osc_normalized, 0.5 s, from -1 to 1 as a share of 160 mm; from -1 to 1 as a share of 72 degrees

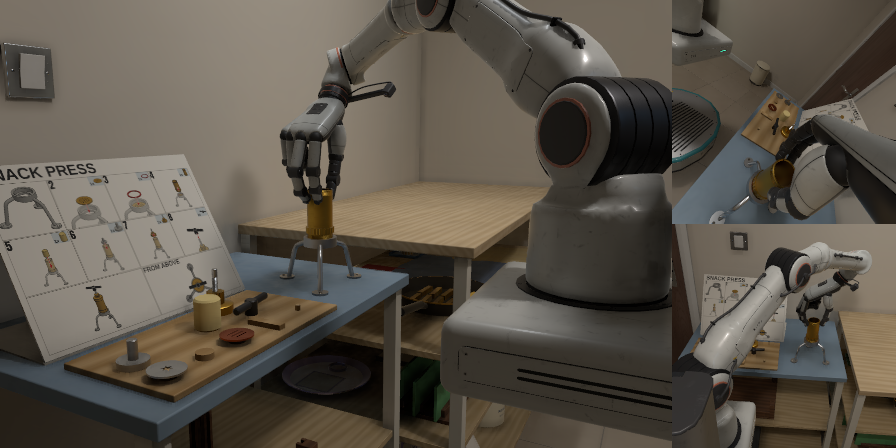R 596 -308 189, 0 0 -100, 6 100 0, 46, tips 20 33 177, 34 99 178, 9 102 178, -14 57 94, -30 56 85. Base. Camera 14 710 324, 47 -87 -17, -88 -47 0

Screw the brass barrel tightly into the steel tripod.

[0.005, 0.003, -0.001, 0.000, 0.000, -0.548, 0.57, 0.009, 0.052, -0.013, -0.004, -0.011, -0.007, 0.000, -0.024, -0.006, 0.001, -0.002, -0.044, 0.005, 0.007, -0.039, 0.000, 0.000, 0.000]
